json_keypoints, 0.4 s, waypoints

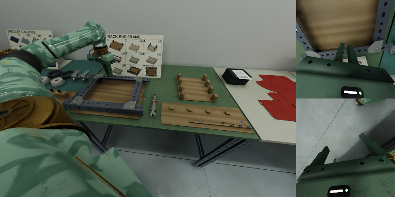R 341 -457 207, 0 -1 -100, 0 100 -1, 110. L 411 586 124, 1 -1 -100, -23 97 -1, 14. Base. Head 42 46. Camera 179 54 448, 51 47 -72, 67 -74 0
{"right": {"points": [341.3, -456.3, 327.5, 341.6, -522.1, 207.9, 341.3, -392.1, 207.0]}, "left": {"points": [409.8, 586.8, 243.6, 406.6, 602.7, 123.5, 414.5, 569.3, 123.7]}, "base": [0.0, 0.0, 0.000], "head": [0.739, 0.800]}

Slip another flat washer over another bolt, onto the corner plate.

{"right": {"points": [341.3, -456.4, 327.4, 341.6, -522.3, 207.9, 341.3, -392.3, 207.0]}, "left": {"points": [386.6, 706.9, 242.4, 383.7, 722.6, 122.4, 391.1, 691.6, 122.4]}, "base": [-0.2, 0.1, 0.000], "head": [0.737, 0.799]}
